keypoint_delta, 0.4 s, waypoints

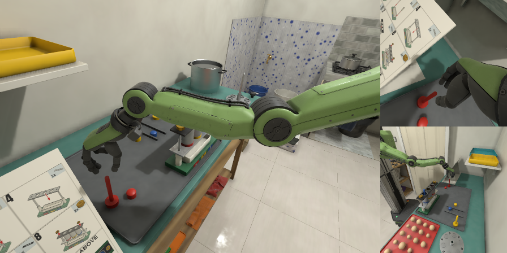R -194 395 384, 1 100 0, -100 1 -4, 29, tips 15 25 125, 24 69 126, 6 69 126, -10 41 66. Base. Camera 545, 4 55 84, 100 -7 0

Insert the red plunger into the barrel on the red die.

R499542494505499500496499499t500500500i500500500r500500500 B500500500
